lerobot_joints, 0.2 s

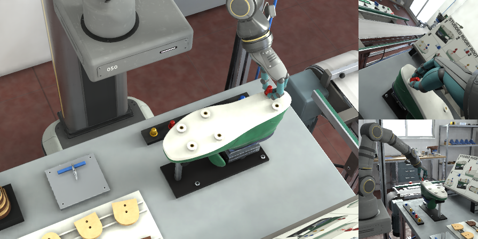R joints -32 10 -4 111 -21 25 33, 478 212 206, -1 1 -100, 98 22 0, 7, tips 13 28 104, 20 47 105, 5 50 106. Torso joints 570. Base. Camera 1105 -370 1223, -51 29 -81, 44 90 5
{"j1.pos": -32.0, "j2.pos": 9.8, "j3.pos": -3.5, "j4.pos": 110.8, "j5.pos": -20.7, "j6.pos": 25.2, "j7.pos": 32.6, "grip.pos": 9, "thumb_x.pos": 12.6, "thumb_y.pos": 28.4, "thumb_z.pos": 104.2, "index_x.pos": 19.6, "index_y.pos": 47.2, "index_z.pos": 104.7, "middle_x.pos": 5.5, "middle_y.pos": 49.7, "middle_z.pos": 106.0, "t1.pos": 570.2, "forward.pos": 0.0, "left.pos": 0.0, "turn_left.pos": 0.0}

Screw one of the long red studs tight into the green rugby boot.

{"j1.pos": -51.1, "j2.pos": 15.2, "j3.pos": -16.9, "j4.pos": 104.4, "j5.pos": -36.5, "j6.pos": 42.1, "j7.pos": 74.2, "grip.pos": 0, "thumb_x.pos": 13.5, "thumb_y.pos": 35.4, "thumb_z.pos": 102.2, "index_x.pos": 19.6, "index_y.pos": 45.2, "index_z.pos": 104.7, "middle_x.pos": 5.4, "middle_y.pos": 43.8, "middle_z.pos": 104.1, "t1.pos": 569.7, "forward.pos": -0.1, "left.pos": 0.0, "turn_left.pos": 0.0}
